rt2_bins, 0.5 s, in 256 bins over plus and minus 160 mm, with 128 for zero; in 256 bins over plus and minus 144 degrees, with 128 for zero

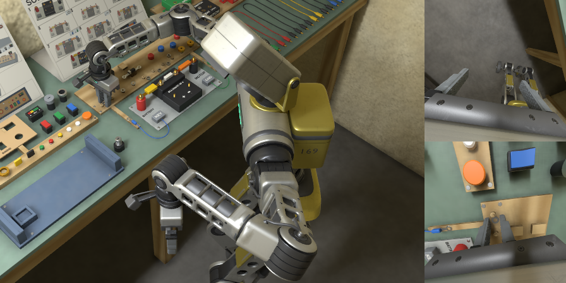R 516 -322 882, 0 0 -100, 77 -63 0, 20. L 292 312 1115, 0 0 -100, 0 -100 0, 110. Base. Camera 277 1031 2279, -6 -64 -76, -100 5 4

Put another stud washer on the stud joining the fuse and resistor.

0 128 128 140 128 128 128 255 128 128 128 128 128 128 0 128 128 128
